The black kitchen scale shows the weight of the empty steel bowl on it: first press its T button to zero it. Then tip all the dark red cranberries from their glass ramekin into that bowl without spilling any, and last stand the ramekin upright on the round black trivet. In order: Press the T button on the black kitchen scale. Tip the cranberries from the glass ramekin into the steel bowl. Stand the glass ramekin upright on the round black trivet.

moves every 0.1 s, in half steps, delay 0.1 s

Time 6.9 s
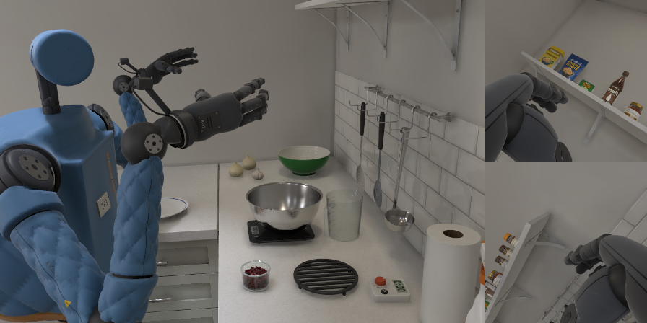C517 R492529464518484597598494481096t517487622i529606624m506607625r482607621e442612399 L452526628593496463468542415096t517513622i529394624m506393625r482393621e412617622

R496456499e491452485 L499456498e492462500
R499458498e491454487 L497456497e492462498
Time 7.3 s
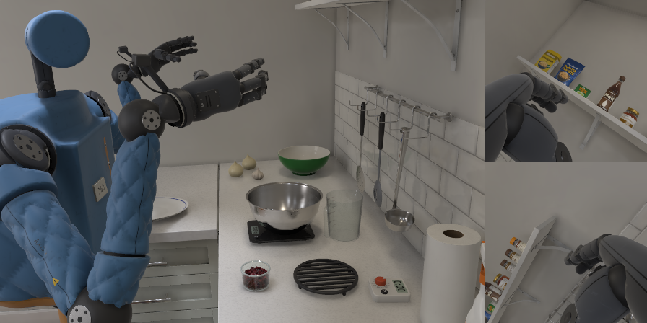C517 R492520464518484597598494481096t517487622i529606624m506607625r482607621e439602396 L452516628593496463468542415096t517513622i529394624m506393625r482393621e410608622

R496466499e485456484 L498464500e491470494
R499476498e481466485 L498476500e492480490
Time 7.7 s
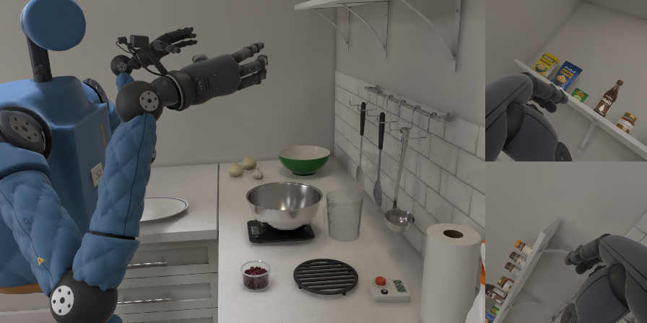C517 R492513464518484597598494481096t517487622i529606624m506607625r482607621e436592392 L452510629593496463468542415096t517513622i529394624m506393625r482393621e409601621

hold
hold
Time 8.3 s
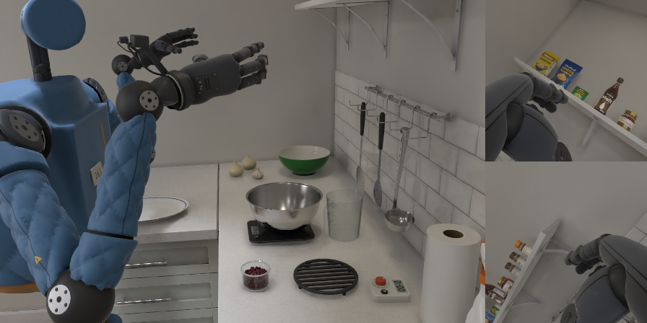C517 R492514464518484597598494481096t517487622i529606624m506607625r482607621e435591391 L454511628593498463467542415096t517513622i529394623m506393625r482393621e408601621

L564532473508500525500
L572544466511500530500
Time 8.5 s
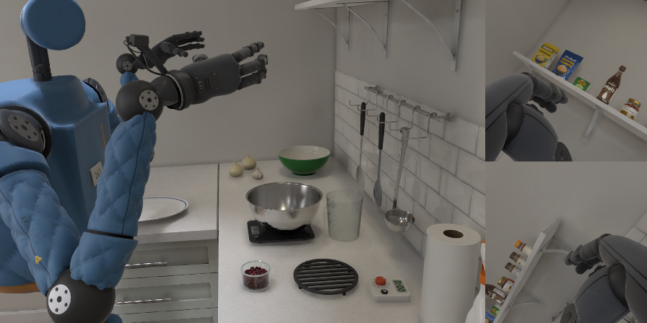C517 R492514464518484597598494481096t517487622i529606624m506607625r482607621e436591391 L461515625593507463464541416096t517513622i529394623m506393625r482393621e407601622

L573556462513500532500
L570564460513500532500
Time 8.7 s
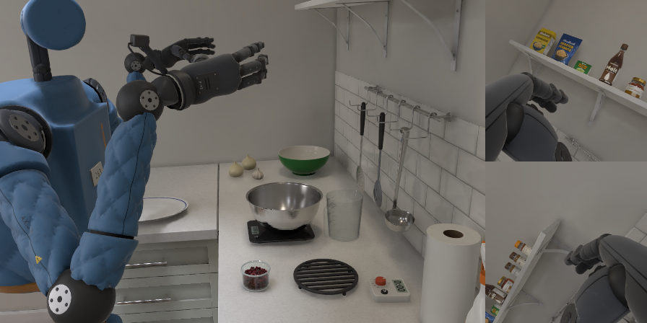C517 R492514464518484597598494481096t517487622i529606624m506607625r482607621e436591391 L469521622591519463459540418096t517513622i529394623m506393625r482393621e406600623

L564568458515500531500
L558572459515500531500
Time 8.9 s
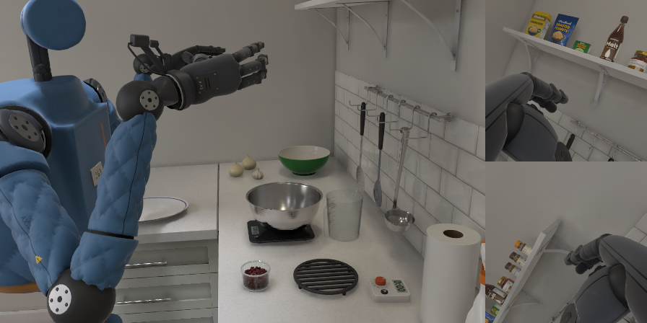C517 R492514464518484597598494481096t517487622i529606624m506607625r482607621e436591391 L477529617588532465454539420096t517513622i529394623m506393625r482393621e404599624

L551578459515500531500
L544584457518502529500
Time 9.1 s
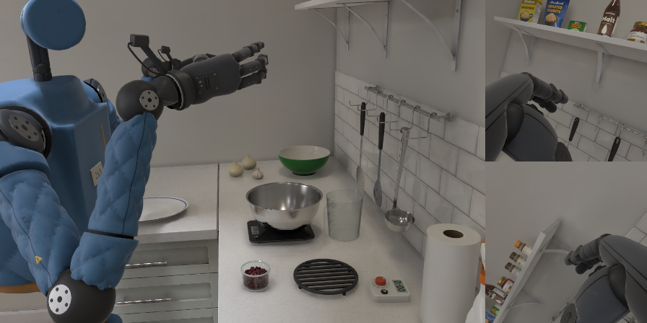C517 R492514464518484597598494481096t517487622i529606624m506607625r482607621e436591391 L484538613583544467449537422096t517513622i529394623m506393625r482393621e403599625

L537586458518502529500
L529588460518502527500
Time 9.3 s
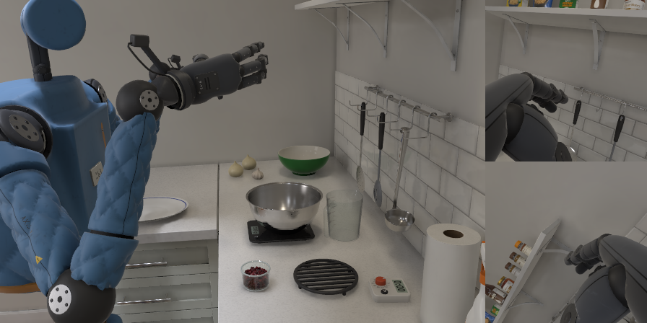C517 R492514464518484597598494481096t517487622i529606624m506607625r482607621e436591391 L489549608577556470444537425096t517513622i529394623m506393625r482393621e402599625

L522592460518502527500
L514594460518502525500e490504500
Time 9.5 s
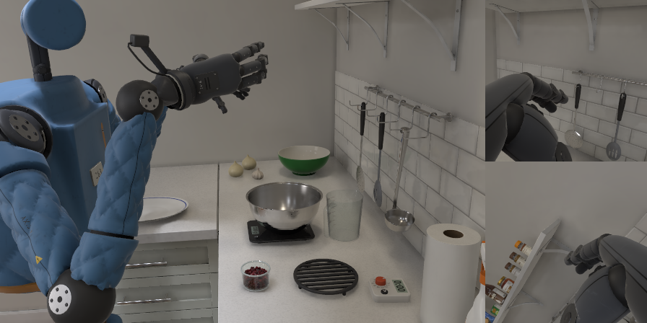C517 R492514464518484597598494481096t517487622i529606624m506607625r482607621e436591391 L492560604571566473440535428096t517513622i529394623m506393625r482393621e402599625

L508596461518502525500e488506499
L499596463519504523500e487510495
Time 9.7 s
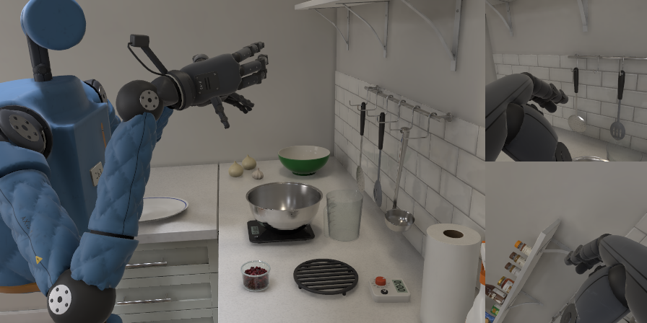C517 R492514464518484597598494481096t517487622i529606624m506607625r482607621e436591391 L493571600564574478436534431096t517513622i529394623m506393625r482393621e400599625

L492598465519506523500e485512492
L486598466519506523500e482514491
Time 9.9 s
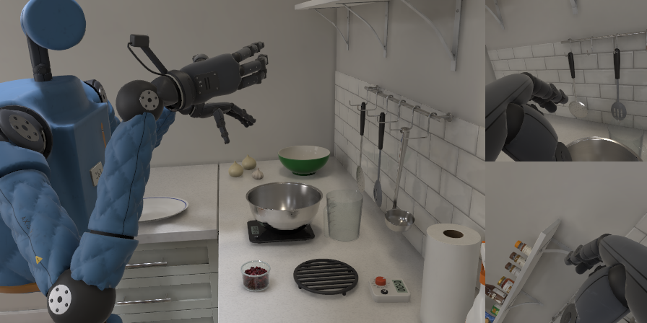C517 R492514464518484597598494481096t517487622i529606624m506607625r482607621e436591391 L493583596556581483432533435096t517513622i529394623m506393625r482393621e399601624

L481598469519506521500e480512491
L472596470519508521500
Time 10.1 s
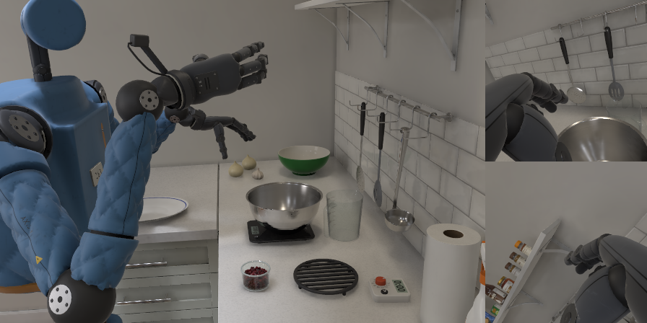C517 R492513464518484597598494481096t517487622i529606624m506607625r482607621e436591391 L491594593548587488428532439096t517513622i529394623m506393625r482393621e397602623

L466596471519510521500
L462594472520510519500
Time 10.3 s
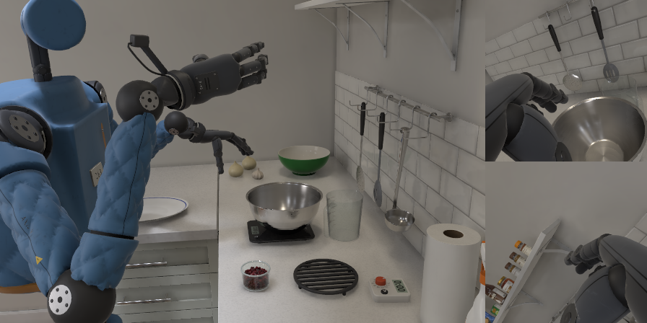C517 R492514464518484597598494481096t517487622i529606624m506607625r482607621e436591391 L489603590543590492424531442096t517513622i529394623m506393625r482393621e394603622

L457592475518510517500
L452592478517512516500e461502499
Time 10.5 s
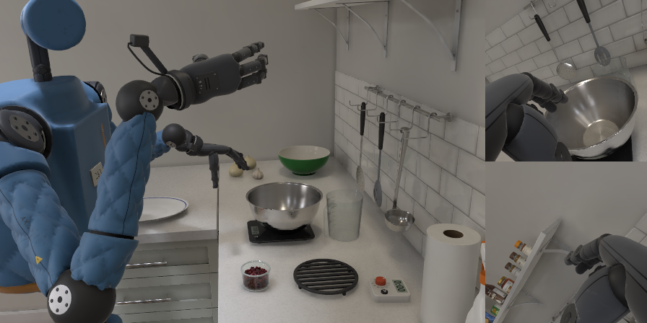C517 R492514464518484597598494481096t517487622i529606624m506607625r482607621e436591391 L485614587535594498420529447096t517513622i529394623m506393625r482393621e390605621

L450590479517512516500e463498501
L451584482515514514500
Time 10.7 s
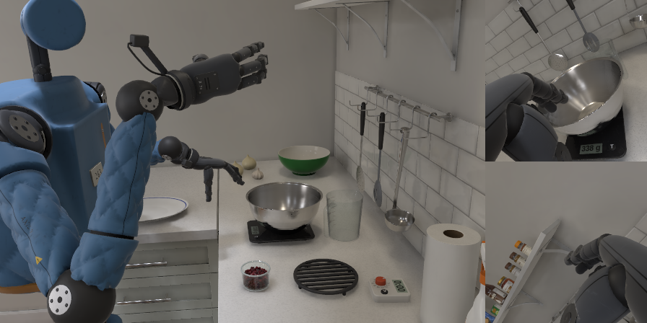C517 R492514464518484597598494481096t517487622i529606624m506607625r482607621e436591391 L478627584528596504415526454096t517513622i529394623m506393625r482393621e385605621

L459578484512514511500
L476558488506510508500
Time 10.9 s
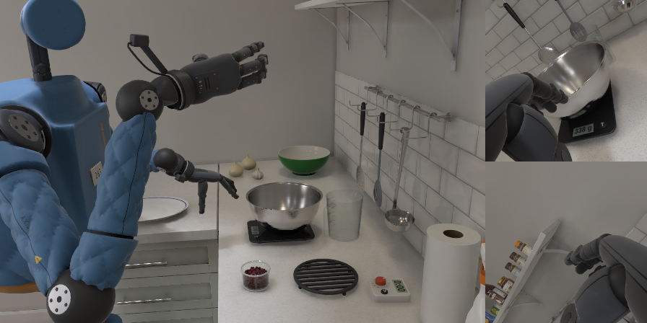C517 R492514464518484597598494481096t517487622i529606624m506607625r482607621e436591391 L473636582523597508411524460096t517513622i529394623m506393625r482393621e381605621

L494536492501508504500
L499516496
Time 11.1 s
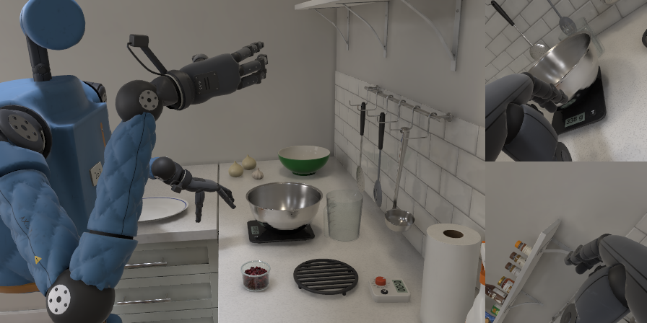C517 R492514464518484597598494481096t517487622i529606624m506607625r482607621e436591391 L471642581521597509410523464096t517513622i529394623m506393625r482393621e378606620

L498502500
hold
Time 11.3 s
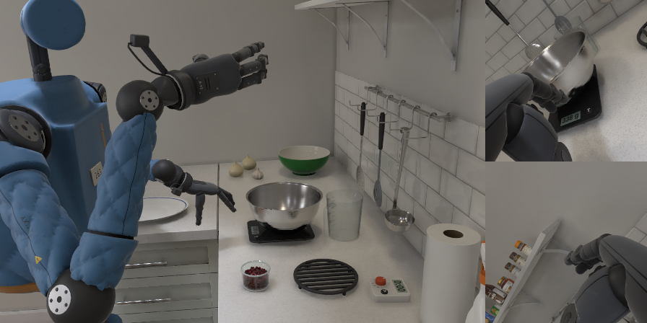C517 R492514464518484597598494481096t517487622i529606624m506607625r482607621e436591391 L471644581521597508409522465096t517513622i529394623m506393625r482393621e378606620

hold
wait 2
L498494501
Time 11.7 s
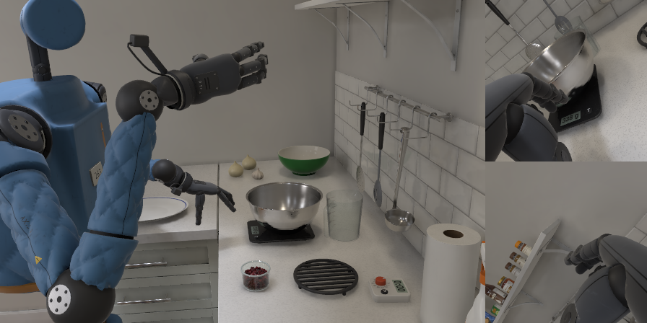C517 R492514464518484597598494481096t517487622i529606624m506607625r482607621e436591391 L471644581521597508409522465096t517513622i529394623m506393625r482393621e378606620

hold
hold
